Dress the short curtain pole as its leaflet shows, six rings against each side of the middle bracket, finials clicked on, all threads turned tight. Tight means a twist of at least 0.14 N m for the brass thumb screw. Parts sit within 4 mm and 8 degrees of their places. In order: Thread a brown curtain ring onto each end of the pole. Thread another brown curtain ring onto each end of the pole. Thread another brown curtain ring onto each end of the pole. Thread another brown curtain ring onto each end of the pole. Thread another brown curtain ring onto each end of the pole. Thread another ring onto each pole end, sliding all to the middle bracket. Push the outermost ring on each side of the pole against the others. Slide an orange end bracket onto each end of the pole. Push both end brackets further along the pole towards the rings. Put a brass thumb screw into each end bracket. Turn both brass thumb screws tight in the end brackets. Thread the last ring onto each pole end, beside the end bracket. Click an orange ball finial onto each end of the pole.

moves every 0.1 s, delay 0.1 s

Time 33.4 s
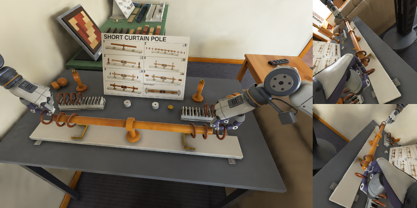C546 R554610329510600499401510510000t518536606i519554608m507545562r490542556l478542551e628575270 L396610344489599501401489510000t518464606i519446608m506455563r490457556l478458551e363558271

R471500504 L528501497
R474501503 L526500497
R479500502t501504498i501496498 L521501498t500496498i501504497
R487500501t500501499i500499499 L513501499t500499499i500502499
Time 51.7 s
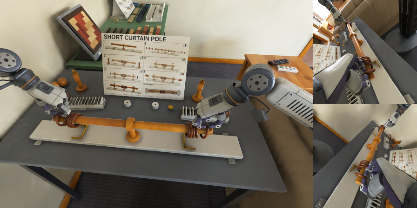C546 R542610330510599499401510509005t517532607i519558607m506545563r490543556l478542551e621577280 L408610343489599501401489510005t518468607i520442608m507455563r490457556l478458551e364558273

Rt500499499i499504500m500499508r500498507l501498506 Lt500501499i498495500m500502508r500502507l501502506
Rm500500506r500500504l500499503 Lm499500506
Rm500500504r500500502l501498503 Lm499499504r500500504l500500503
Rm500500503r500500502l500499503 Lr500500502l500500502
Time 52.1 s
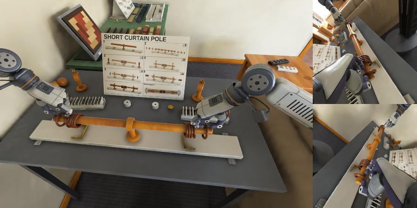C546 R542610330510599499401510509010t517529606i518564608m506544571r490541562l479540556e621577280 L408610343489599501401489510009t518471606i518436608m507457571r490459562l479461557e364558273

Lr500500502l500500502
Li500501500m500500501
Rr500500502l500500501 Lr500500502
hold
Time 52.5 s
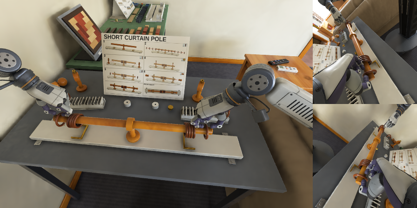C546 R542610330510599499401510509009t517529606i518564608m506543574r490541564l478539559e621577280 L408610343489599501401489510010t518470606i518435608m506457574r490459565l479461559e364558273

L500499500
R501490501r500499501 L500490501
R502478502 L499478503
R508477510500500498500 L496478512500499501500
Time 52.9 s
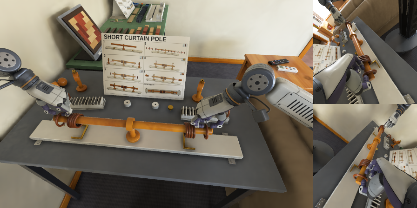C546 R542609330510599499401510509009t517529606i518564608m506543574r490541566l478539559e621577280 L408609343489599501401489510009t518470606i518436608m506457574r490459566l479461559e364558273

R515489520500500496500 L491488523500498503500
R524501533499500494500 L485500538500496506500
R530507543499500493500 L482507549500495508500
R535510548499500492500 L479510555501495509500e525504544
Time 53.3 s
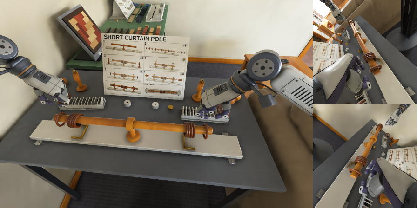C546 R547604337514599499401514509009t517529606i518564608m506543574r490540566l478539559e620574284 L405603351486599501401486507009t518470606i518436608m506457574r490459566l479461559e366559280

R536511549499500491500 L479511556501495509500e529500545
R535512547500500491500 L479511555501495509500
R534513545500500492500 L479513553501495508500
R526519535500500493500 L484519541501497507500
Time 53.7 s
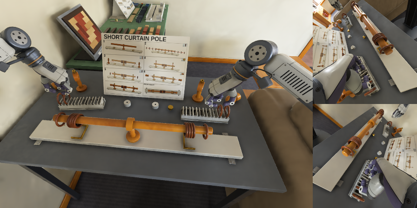C546 R562608357526597497404526509009t517529606i518564608m506543574r490540566l478539559e613571292 L396608374474597499403474500009t518471606i518436608m506457574r490459566l479461559e381560301

R516524522 L490525525501498505500
R506520509 L496520510
R502510502501500499500 L498510503
L499502500
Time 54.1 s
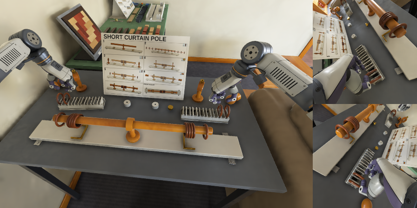C546 R568615364530595496405531509009t517529606i518564608m506543574r490540566l478539559e609572294 L392615383470595499405470497009t518471606i518436608m506457574r490459566l479461559e387561306

hold
hold
hold
hold
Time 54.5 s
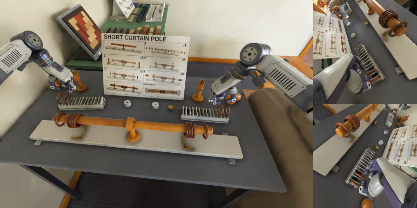C546 R568616365531595497405531509009t517529606i518564608m506543574r490540566l478539559e610573294 L392615383469595499405469497009t518471606i518436608m506457574r490459566l479461559e387562307

hold
hold
R500508500 L500508500
R500515500 L500516500
R500520500 L500520500
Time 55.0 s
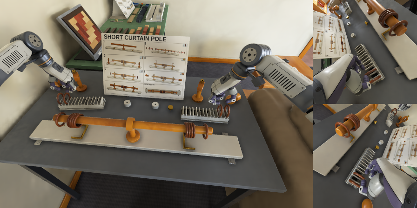C546 R568617365531595497405531509009t517529606i518564608m506543574r490540566l478539559e610573294 L392617383469595499405469497009t518471606i518436608m506457574r490459566l479461559e387562307

R500518500 L501518501
R500511500
L501505500500500500500
L500500500
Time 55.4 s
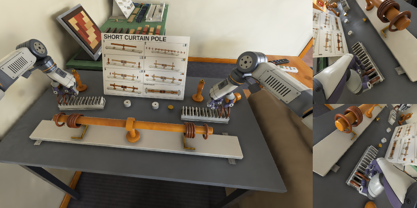C546 R568623365531595497405531509009t517529606i518564608m506543574r490540566l478539559e609576294 L392623383469595499405469497009t518471606i518436608m506457574r490459566l479461559e388565307

R500500500t500505500i500495500 Lt500495500i501505500
hold
Ri500495500 Li501505500
Ri500495500 Lt500498500i500505500
Rt500501500i500495500 Li500505500
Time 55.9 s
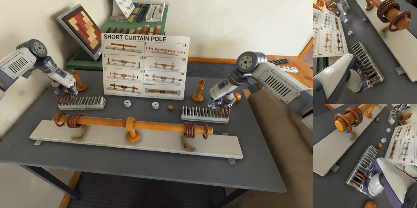C546 R568623365531595497405531509003t517534606i518560608m506543574r490540566l478539559e609576294 L392623383469595499405469497003t518466606i519440608m506457574r490459566l479461559e388565307

Rt500502500i500495500 Lt500499500i500505500
Rt500503500i500495500 Lt500497500i501505500
Rt500499500i500499499 Lt500501499i500501499
Rt501501499i501498498m500500499r500500499l501501499 Lt500498498i500503497m500500499r500500499l500500499
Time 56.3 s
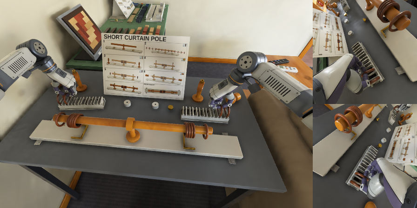C546 R568623365531595497405531509000t517535607i519555609m506543574r490540566l478539559e609576294 L392623383469595499405469497000t518465607i519445609m506457574r490459566l479461559e388565307

Rt501504497i501496496m500500497r500500497l501501497 Lt501496497i501504496m500500497r500500497l500500497
Rt501506497i501495497 Lt501494497i501505497l501500497
Rt501506497i501495498m500500497r500500497 Lm500500497r500500497
Rm500500497r500500497l500500498 Lt500495498i501505498m500500497r500500497l501499498
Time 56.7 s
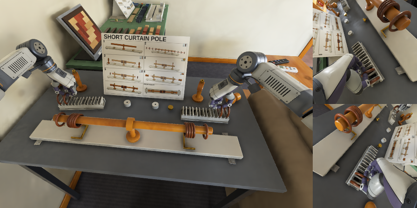C546 R568623365531595497405531509000t518536605i519554607m506544571r490540564l479540557e609576294 L392623383469595499405469497000t518464605i519446607m506457571r490459564l479461557e388565307

Ri501495498m500500497l500500498 Lm500500497l501499498
Rt500506498m500500497r500500497l500501498 Li501506498m500500497r500500497l500500498
Rm500500497r500500497l501501498 Lt501494498m500500497r500500497l500500498
R500492500e502493501 L500491500
